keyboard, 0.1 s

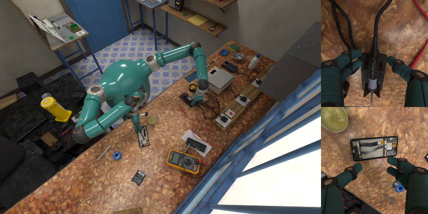R -182 947 436, 5 98 -21, 20 -22 -96, 49, tips 0 -34 145, 12 33 147, -12 33 147. L 241 1011 659, -3 100 5, -76 1 -65, 50, tips 0 34 145, 12 -33 147, -12 -33 147. Base. Camera 1054, -3 85 53, 100 4 0

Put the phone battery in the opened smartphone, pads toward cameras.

L> r6
